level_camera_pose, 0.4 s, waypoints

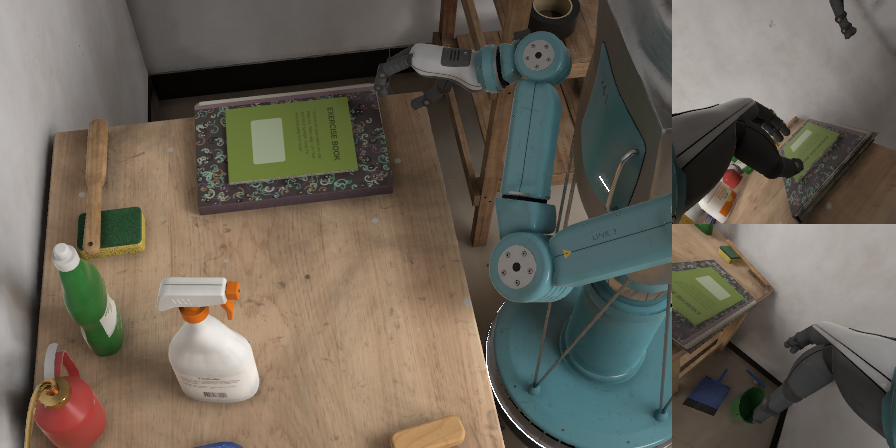R 8 932 1172, 0 100 0, -99 0 -11, 96, tips 15 -12 123, 21 106 124, 4 106 125. L 60 987 900, -52 85 9, 84 53 -14, 41, tips 15 -19 124, 21 -75 125, 5 -75 125. Camera 1116, -3 83 56, 100 4 0
R502733543500600500401500489096t500500500i500500500m500500500 L515747475448585509584553486041t500500500i500500500m500500500

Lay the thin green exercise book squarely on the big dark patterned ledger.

L522738476454588508587547486041m500499500
